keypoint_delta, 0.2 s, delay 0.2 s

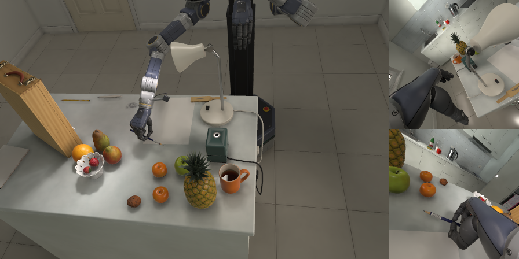R -340 1011 824, 2 95 -31, -46 -26 -85, 0, tips 18 36 106, 19 53 108, 6 45 63, -10 42 56, -22 42 51. L 85 698 1050, 0 100 0, 15 0 99, 96, tips 15 12 123, 21 -106 124, 4 -106 125, -13 -107 122, -28 -104 102. Camera 1955, -10 76 64, 99 13 0

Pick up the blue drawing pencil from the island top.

R529483505474496489480492488t502512493i503488492m500499500r500500500l500500500 L500500501500500499500500499
